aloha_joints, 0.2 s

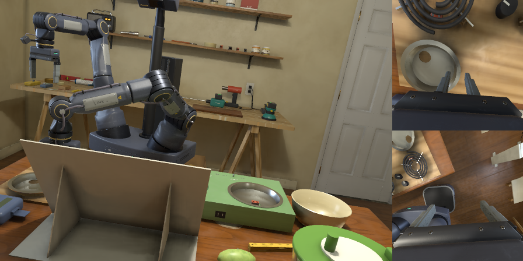R joints 1 -9 0 99 -20 90 -1, 322 -319 311, 0 0 -100, 1 -100 0, 110. L joints -5 64 30 62 -48 74 -115, 585 23 57, 0 0 -100, -39 92 0, 34. Torso joints 431. Base. Camera 1312 705 502, -92 -31 -25, -35 93 14
[-0.094, 1.123, 0.524, 1.085, -0.837, 1.287, -2.000, 0.31, 0.016, -0.156, 0.004, 1.726, -0.347, 1.566, -0.020, 1.00, 0.431, 0.000, 0.000, 0.000]

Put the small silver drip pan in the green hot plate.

[-0.088, 1.145, 0.515, 1.087, -0.846, 1.262, -1.999, 0.31, 0.016, -0.156, 0.004, 1.726, -0.347, 1.566, -0.020, 1.00, 0.431, 0.000, 0.000, 0.000]
